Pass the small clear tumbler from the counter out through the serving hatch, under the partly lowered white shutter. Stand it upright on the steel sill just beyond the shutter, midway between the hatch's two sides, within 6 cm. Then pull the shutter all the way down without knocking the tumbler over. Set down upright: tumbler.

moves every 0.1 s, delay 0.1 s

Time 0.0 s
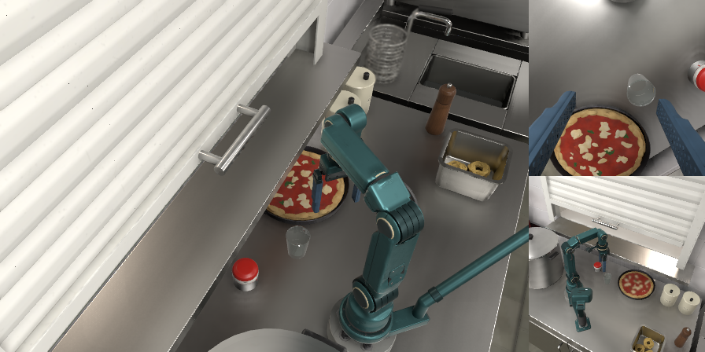C550 R532710406500600500405500469080

hold
R501502502502497501500
R502505505505492502500
R503508507509487504500
R502510509511483505500
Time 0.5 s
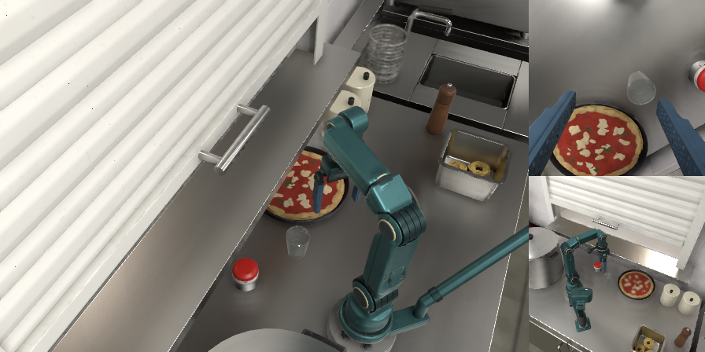C550 R533711407498600503407500464080

R502512510512482506500
R501514510512481507500
R501516509512481507500
R500517508512481508500
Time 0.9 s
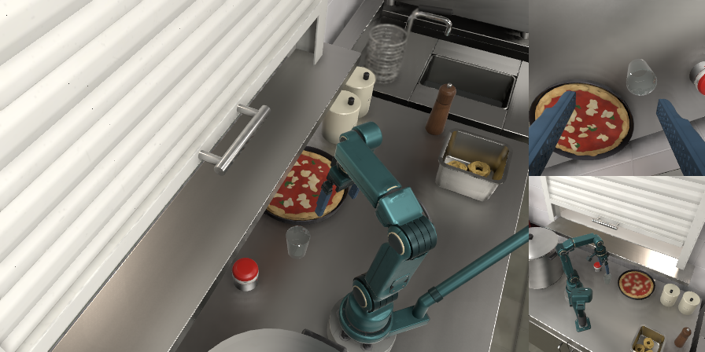C550 R533716411488598516417499444080

R498518507511481509500
R497519506511481509500
R496520505510480510500
R495522504509480510500
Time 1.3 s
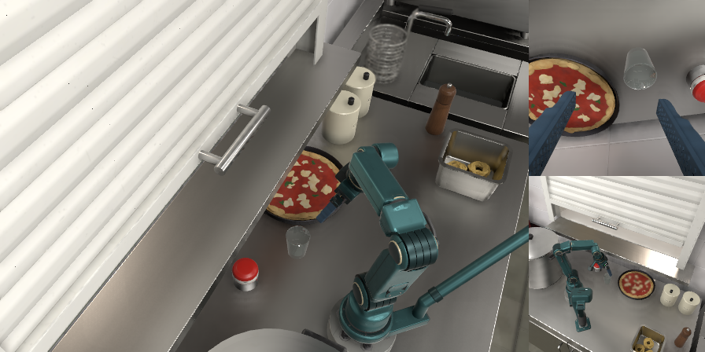C550 R533722413473593524432500427080

R494524504508480511500
R493526503508481512500
R492528502508481512500
R490529501507481513500
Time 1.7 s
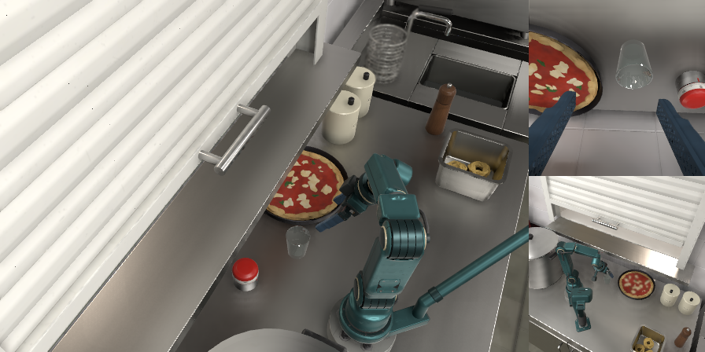C550 R530732414452584524453499411080

R489531500507481513500
R487532498506481514500
R488531497505483512500
R489527497504485510500
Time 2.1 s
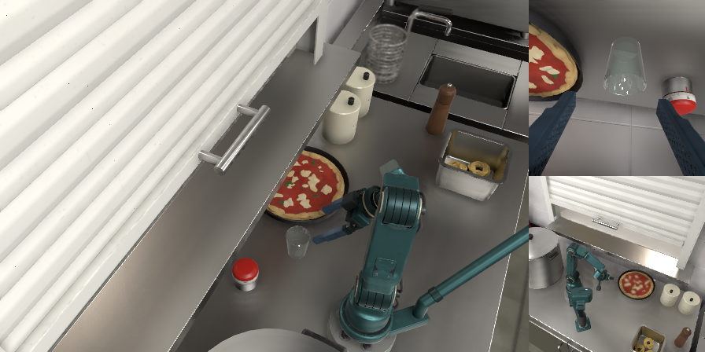C550 R526742414436575518472499404080

R492519497502490507500
hold
R499504499501498501500
R500501500
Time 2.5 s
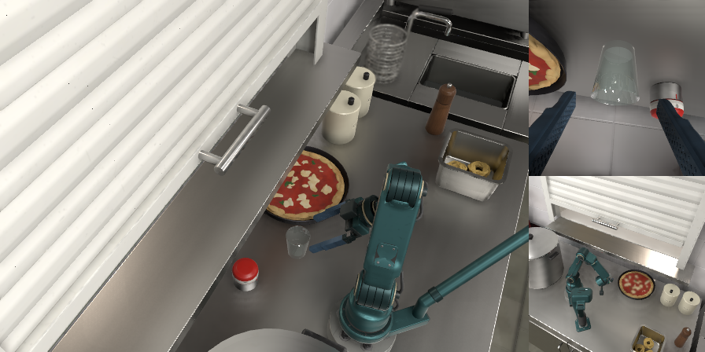C550 R524748413429569512483500401080

hold
hold
R496505501500498503500
R493510502501495507500
R489515503501492512500
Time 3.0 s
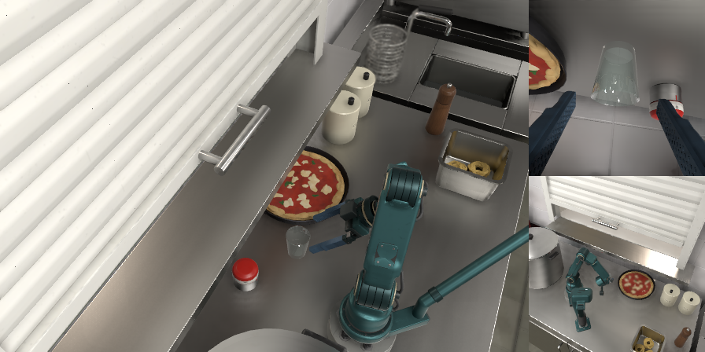C550 R523748413428568512484500401080

R487518503501490515500
R484520503501489516500
R482521503501490515500
R481518502501493512500
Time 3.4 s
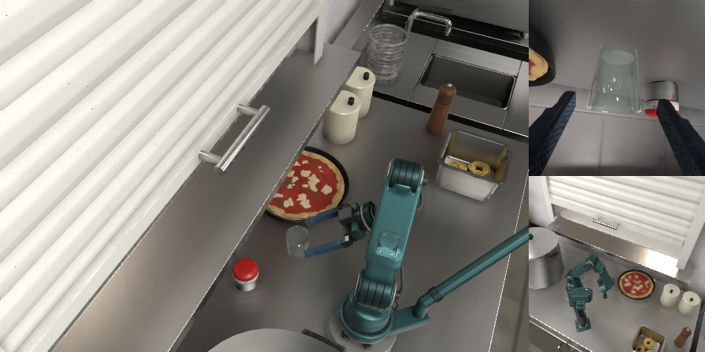C550 R518755414416554502497499400080

R483515501501496508500
R488509500
hold
hold
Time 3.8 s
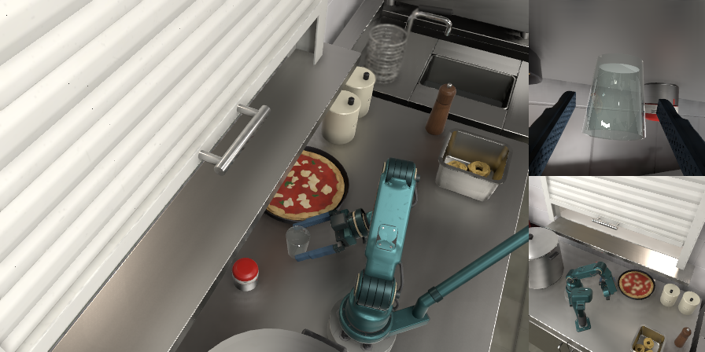C550 R513760415411545498502500400080

R500500500500500500460
R500500500500500500460
R500500500499500500460
R500500500499500500490
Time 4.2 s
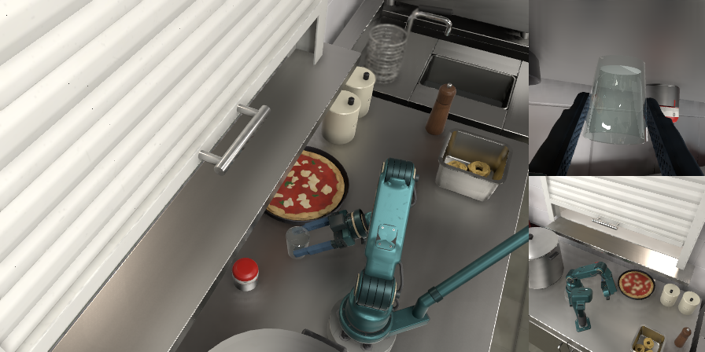C550 R513760415411545498502500400053

R500500500500500500490
R500500500500500500490
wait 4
R500488500500501500500
R500474500500502500500
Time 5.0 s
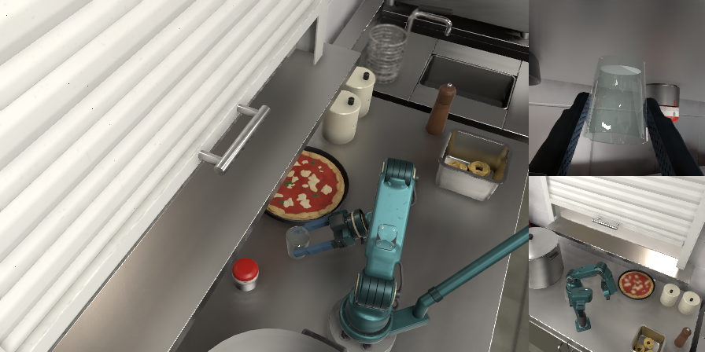C550 R513760415411545498502500400053

R500457499500504500500
R500445498500505500500
R500438498500506501500
R500436497500507501500
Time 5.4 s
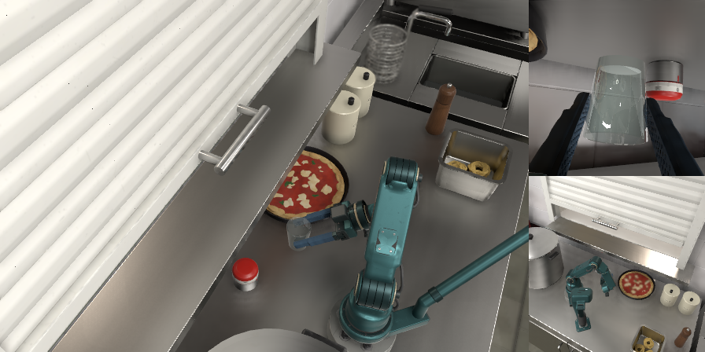C550 R513748415411546502498500400053

R499436497500509501500
R499436496500510501500
R499436495500511501500
R499436495500512501500
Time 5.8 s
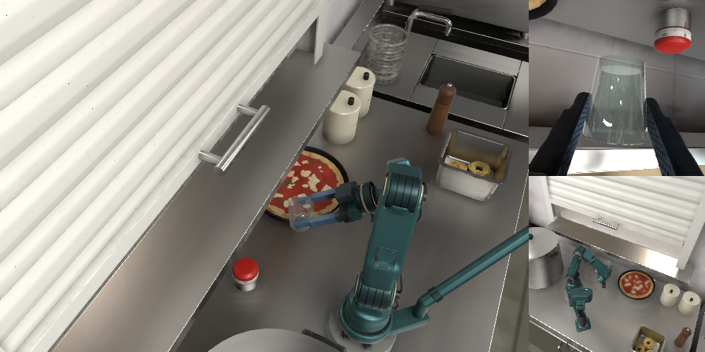C550 R513723414412547513486500401053

R499436495500513501500
R498439496500513502500
R498449496500512502500
R499462497500509502500
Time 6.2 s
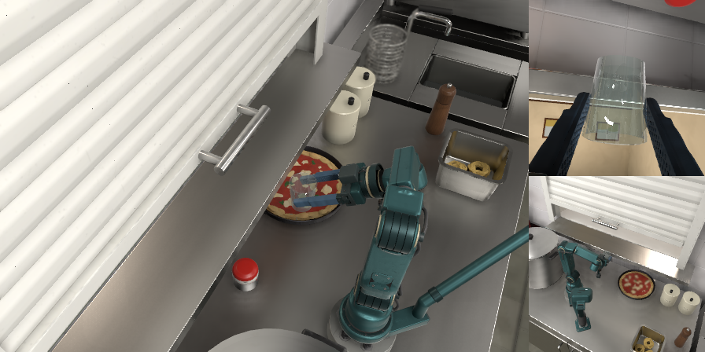C550 R512704412415547525473500404053

R499477498500506501500
hold
hold
hold
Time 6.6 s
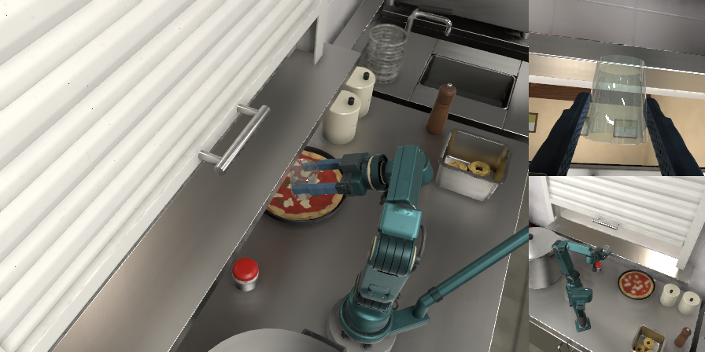C550 R512694411417546532464500407053

hold
R488500504
R474500509500501500500
R461501512500502500500
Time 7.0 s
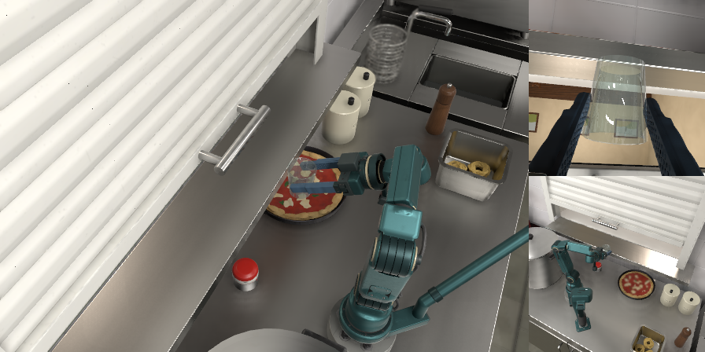C550 R510694412417546532464500407053

R454500514
R449500516500503501500
R444499518500503501500
R440500518501503501500
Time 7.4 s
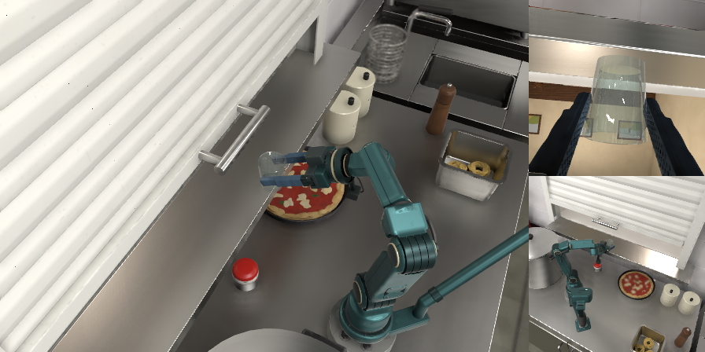C550 R494694417418546534461500408053

R437499519501503500500
R436499519501504501500
R437499518
R446502515501503502500
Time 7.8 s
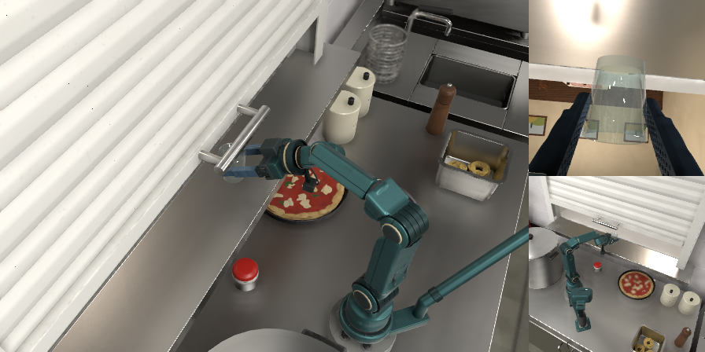C550 R473695424420547537458500409053

R463508510
R480510505
R492507502
hold
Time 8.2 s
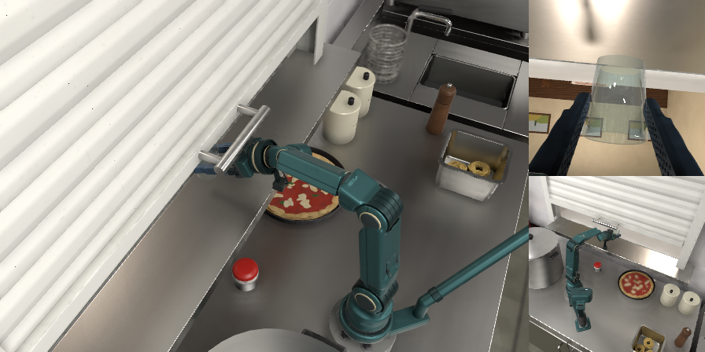C550 R460697427420545539456500410053

hold
R500501500500500499527
hold
hold
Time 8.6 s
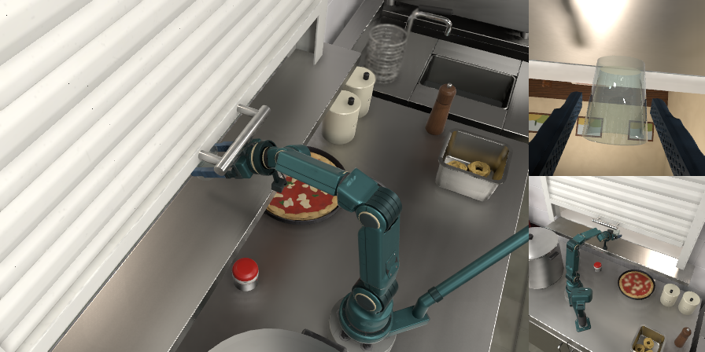C550 R460698427420545539456500410080

hold
R501500500
R511498495
R523496489
R537494480
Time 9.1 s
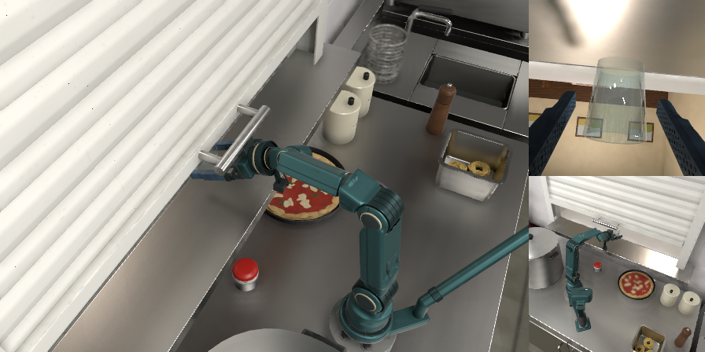C550 R462697427420546539456500410080

R547492474
R552488469499501500500
R553484466499502499500
R549475465
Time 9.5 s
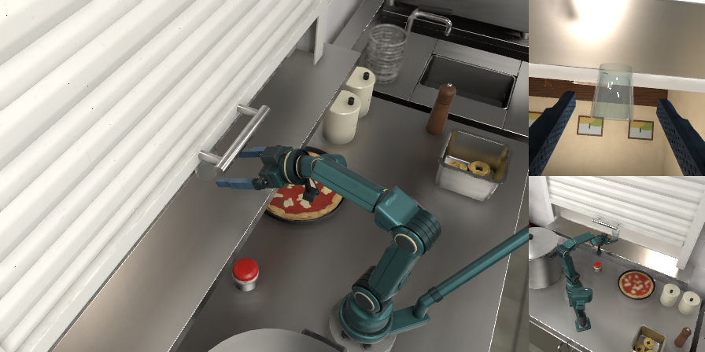C550 R478694417420545540455500411080

R544467468
R533464475499502499500
R523467482
R512478490
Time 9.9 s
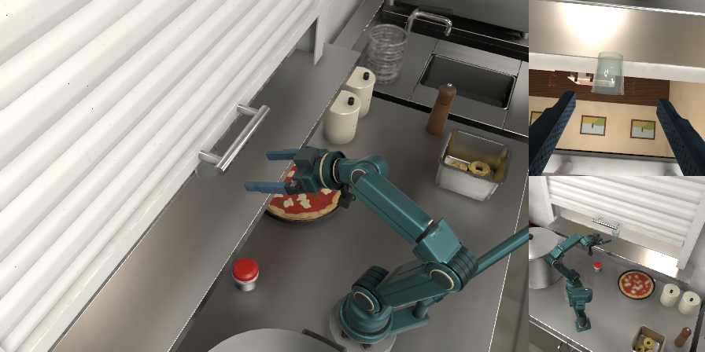C550 R492683407421546541454500411080

R506488496
hold
R500499500
hold
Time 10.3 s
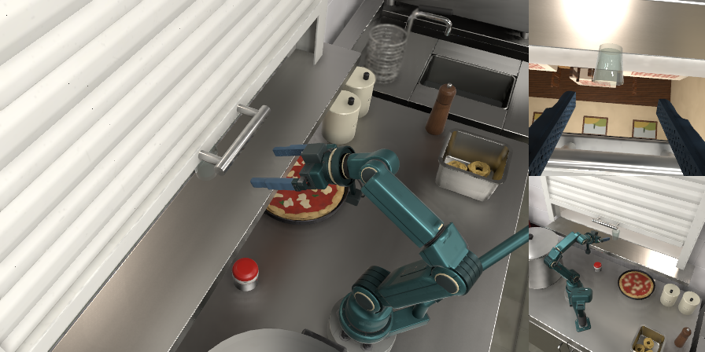C550 R495679405422547541453500412080

hold
hold
R498487499501500500477
R496472498501499500460
R493455497501498501460
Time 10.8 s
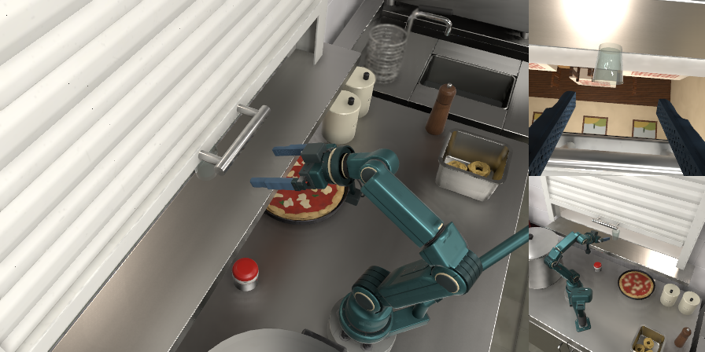C550 R494678405422547541453500412078

R489446498500498502460
R477448505501498502462
R464459513
R461482516
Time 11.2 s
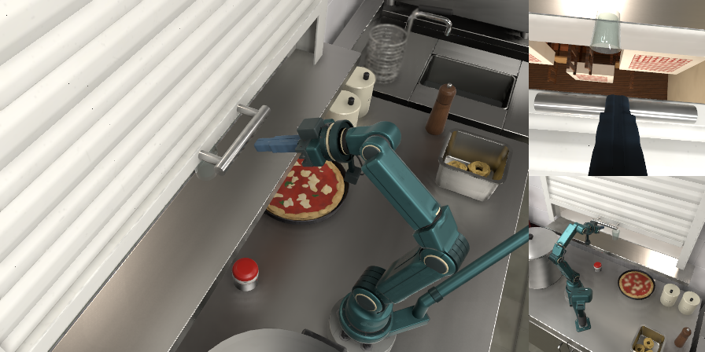C550 R490661405420546540455500411000

R466505515
R479526510500500501500
R490540505500500500500
R497548501499500499500
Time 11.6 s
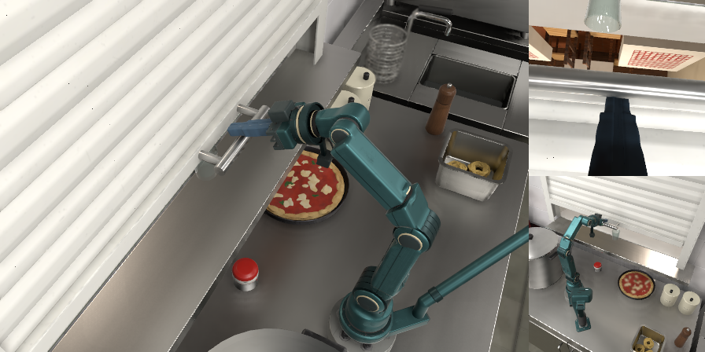C550 R479660410420545540456500410000

R499556500
R500558500498500497500
R500558500
R501558500498500496500
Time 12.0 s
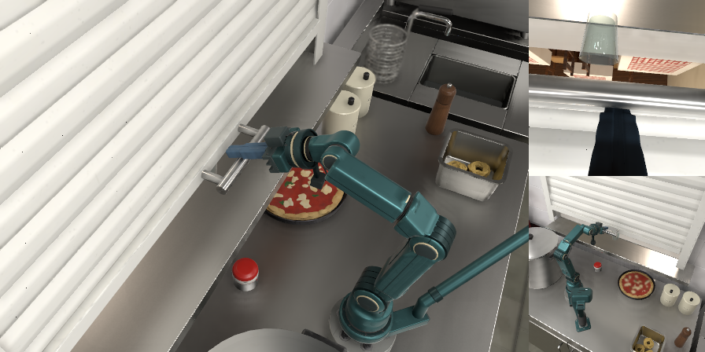C550 R478678411420546540455500411000

R501556499
R501547499
R501536499
R502526499499500498500
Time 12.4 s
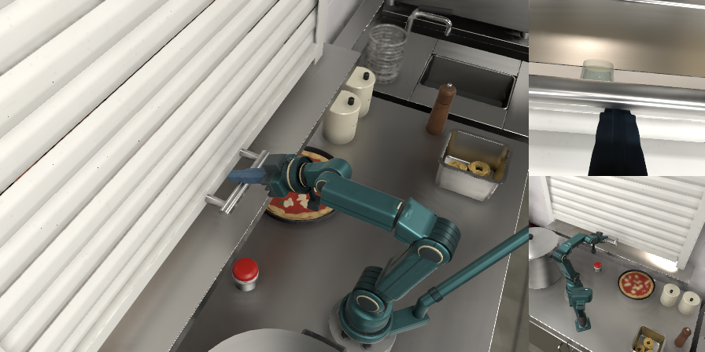C550 R478694411421548539455500411000

R502520499
R502514499
hold
hold
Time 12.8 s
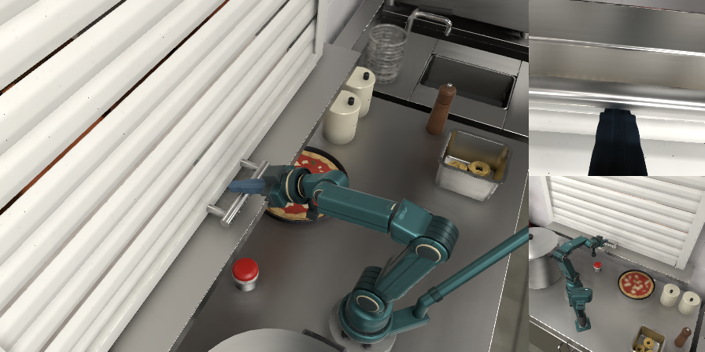C550 R478701411422548539455500411000

hold
R503492498499500499510
R508482496499500499540
R521473489500500500540
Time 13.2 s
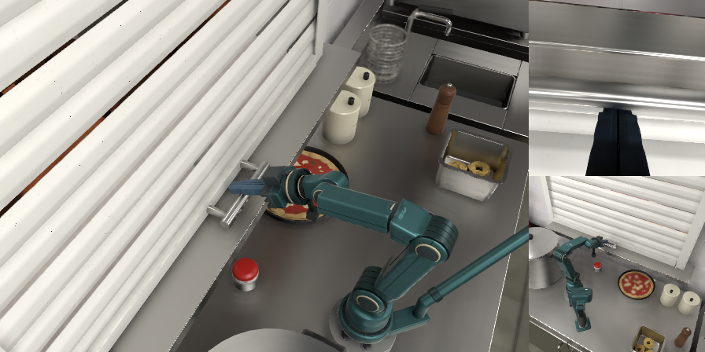C550 R478701410422549539455500411010

R533473483500500500540
R536479482500500500530
R530485485
R519492490
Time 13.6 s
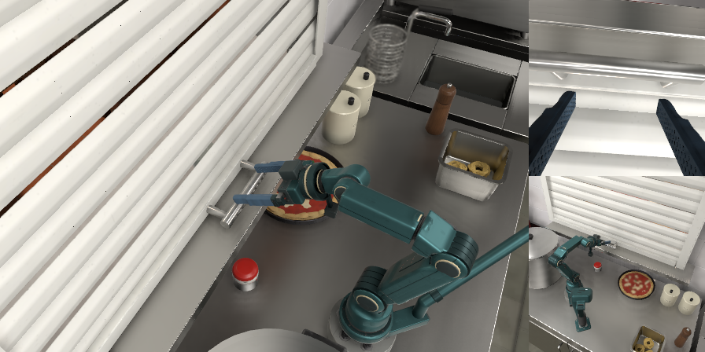C550 R488691405422549539455500411080

hold
hold
hold
hold
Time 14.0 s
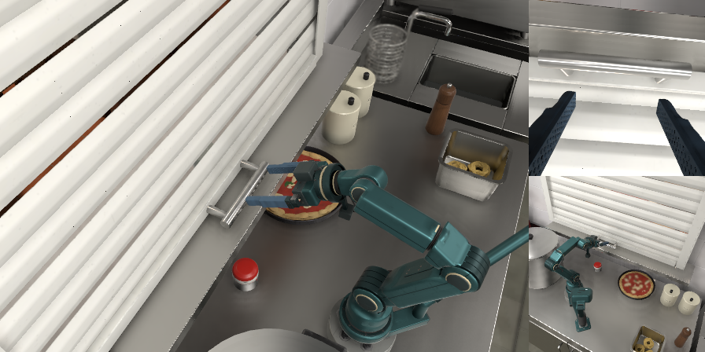C550 R492690403422549539455500411080

hold
hold
hold
hold
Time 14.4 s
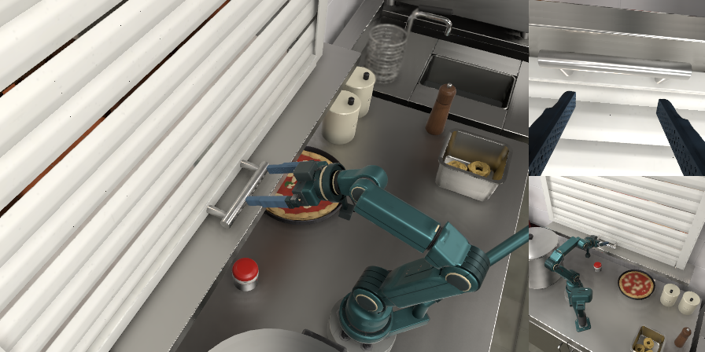C550 R492690403422549539455500411080

hold
hold
hold
hold
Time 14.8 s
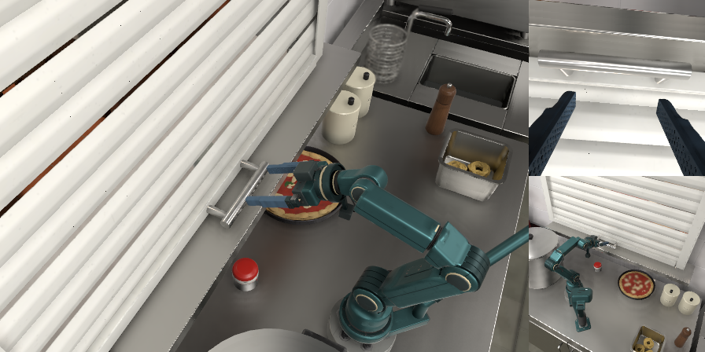C550 R492690403422549539455500411080

done
